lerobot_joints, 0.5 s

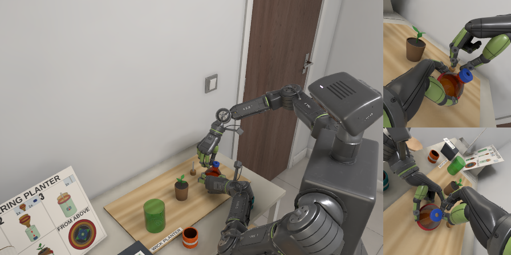R joints 94 52 -114 84 -49 48 115, 511 -227 112, 1 1 -100, 23 97 1, 10, tips 17 34 125, 24 59 125, 6 60 126, -10 41 66, -21 40 59. L joints 38 -7 -81 74 -30 -59 153, 492 -227 50, 44 -78 -45, -87 -50 0, 70, tips 14 -1 124, 26 -83 126, 6 -89 126, -10 -43 55, -22 -42 51. Torso joints 458. Base. Camera 58 806 982, 40 -76 -52, -88 -47 1
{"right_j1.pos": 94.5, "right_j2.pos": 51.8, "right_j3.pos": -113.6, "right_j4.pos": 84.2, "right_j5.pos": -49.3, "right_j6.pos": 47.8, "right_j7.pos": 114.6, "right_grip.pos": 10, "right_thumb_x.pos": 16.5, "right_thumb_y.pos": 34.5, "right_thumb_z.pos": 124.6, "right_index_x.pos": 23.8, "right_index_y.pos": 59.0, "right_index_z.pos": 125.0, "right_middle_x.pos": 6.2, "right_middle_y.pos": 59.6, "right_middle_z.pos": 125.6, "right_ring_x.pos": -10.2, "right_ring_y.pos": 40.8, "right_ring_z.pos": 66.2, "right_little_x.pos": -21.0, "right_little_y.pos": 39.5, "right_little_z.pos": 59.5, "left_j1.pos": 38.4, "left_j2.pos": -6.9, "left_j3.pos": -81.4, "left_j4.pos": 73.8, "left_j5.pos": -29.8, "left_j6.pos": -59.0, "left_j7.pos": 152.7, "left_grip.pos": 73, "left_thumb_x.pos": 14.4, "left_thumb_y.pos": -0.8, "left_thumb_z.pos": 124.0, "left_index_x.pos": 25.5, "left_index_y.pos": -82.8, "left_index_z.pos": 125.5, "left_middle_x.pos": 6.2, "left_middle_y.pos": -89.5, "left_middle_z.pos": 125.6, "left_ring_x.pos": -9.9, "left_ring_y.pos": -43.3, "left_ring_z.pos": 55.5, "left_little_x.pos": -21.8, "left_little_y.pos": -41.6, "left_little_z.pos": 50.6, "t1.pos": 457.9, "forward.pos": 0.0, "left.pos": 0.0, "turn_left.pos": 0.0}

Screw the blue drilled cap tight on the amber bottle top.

{"right_j1.pos": 93.3, "right_j2.pos": 49.2, "right_j3.pos": -112.7, "right_j4.pos": 79.6, "right_j5.pos": -48.0, "right_j6.pos": 49.5, "right_j7.pos": 113.3, "right_grip.pos": 79, "right_thumb_x.pos": 24.8, "right_thumb_y.pos": -11.0, "right_thumb_z.pos": 119.9, "right_index_x.pos": 23.8, "right_index_y.pos": 81.2, "right_index_z.pos": 125.3, "right_middle_x.pos": 6.2, "right_middle_y.pos": 82.5, "right_middle_z.pos": 125.6, "right_ring_x.pos": -10.2, "right_ring_y.pos": 40.8, "right_ring_z.pos": 66.4, "right_little_x.pos": -21.4, "right_little_y.pos": 39.6, "right_little_z.pos": 58.6, "left_j1.pos": 38.5, "left_j2.pos": -6.7, "left_j3.pos": -80.7, "left_j4.pos": 73.3, "left_j5.pos": -28.8, "left_j6.pos": -59.3, "left_j7.pos": 152.7, "left_grip.pos": 57, "left_thumb_x.pos": 21.5, "left_thumb_y.pos": -16.7, "left_thumb_z.pos": 124.5, "left_index_x.pos": 21.1, "left_index_y.pos": -83.6, "left_index_z.pos": 125.5, "left_middle_x.pos": 6.4, "left_middle_y.pos": -87.8, "left_middle_z.pos": 125.3, "left_ring_x.pos": -10.0, "left_ring_y.pos": -43.6, "left_ring_z.pos": 55.3, "left_little_x.pos": -21.1, "left_little_y.pos": -40.8, "left_little_z.pos": 51.2, "t1.pos": 457.8, "forward.pos": 0.0, "left.pos": 0.0, "turn_left.pos": 0.0}
